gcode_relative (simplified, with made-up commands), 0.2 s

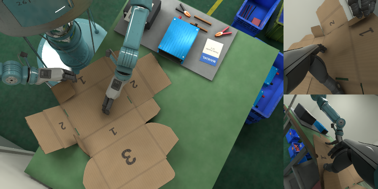R 309 -34 41, 17 39 -91, 38 82 42, 30, tips 15 25 124, 21 70 125, 4 70 125. L 433 112 -3, 3 -2 -100, -66 75 -3, 96, tips 15 37 105, 21 -130 107, 4 -128 109. Base. Camera 754 96 1408, -19 8 -98, 40 92 0

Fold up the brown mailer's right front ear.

T1 G91 G1 X-20.1 Y-4.6 Z-2.7 A3.2 B-1.5 C0.9 S31.2
T2 M100 (middle) 0.0 -1.1 0.3
